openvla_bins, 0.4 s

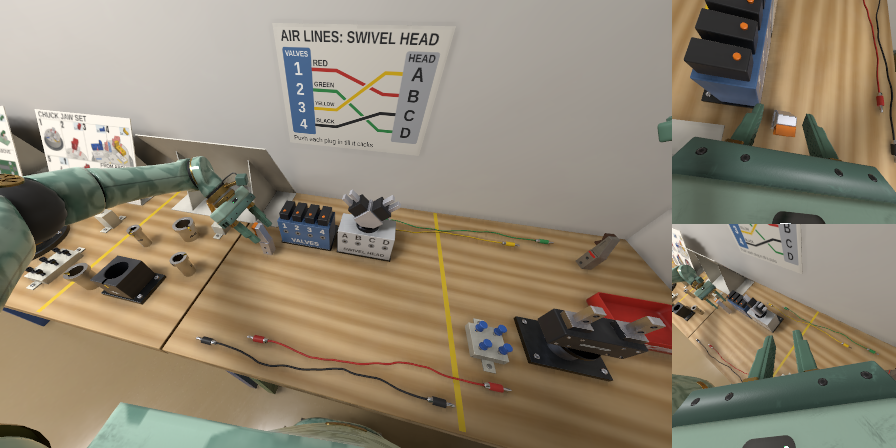R 380 -108 246, -41 -1 91, 85 -38 38, 26. L -210 19 630, 61 67 41, -28 68 -68, 56. Base. Camera 1434, 0 -70 -71

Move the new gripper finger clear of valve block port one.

128 128 128 128 128 128 59 136 136 133 128 128 128 129 128 128 128
